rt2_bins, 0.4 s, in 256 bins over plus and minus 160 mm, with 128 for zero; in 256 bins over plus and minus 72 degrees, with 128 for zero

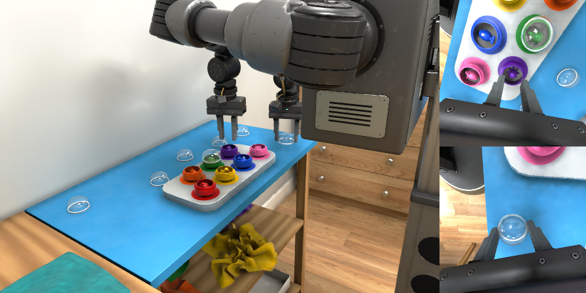R 352 -255 39, 0 0 -100, 97 26 0, 53. L 465 -73 91, 0 -1 -100, 97 24 0, 30. Base. Camera -100 757 475, 54 -75 -39, -82 -56 -6

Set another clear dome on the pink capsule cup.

0 135 159 146 128 128 86 137 163 138 131 131 126 87 94 128 128 128
